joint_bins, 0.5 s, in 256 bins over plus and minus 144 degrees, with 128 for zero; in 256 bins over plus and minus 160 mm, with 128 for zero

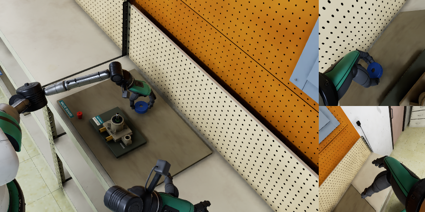R joints 105 47 -53 99 -109 92 -64, 550 -150 433, 44 70 -56, 70 -66 -28, 96, tips 15 -12 123, 21 106 124, 4 106 125, -13 107 122, -28 104 102. L joints 38 59 -15 84 59 -70 5, 568 470 55, 1 -1 -100, -100 -5 -1, 51, tips 15 -12 124, 24 -78 125, 7 -78 125, -10 -41 58, -21 -40 53. Torso joints 284. Base. Camera 321 -584 1261, 20 64 -74, 98 -20 8

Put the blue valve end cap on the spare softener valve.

128 128 128 128 128 128 128 255 128 128 128 128 128 128 128 128 128 128 128 128 128 128 128 129 129 128 130 127 126 131 96 128 128 128 128 128 128 128 128 128 128 127 127 128 127 127 128 128 128 128
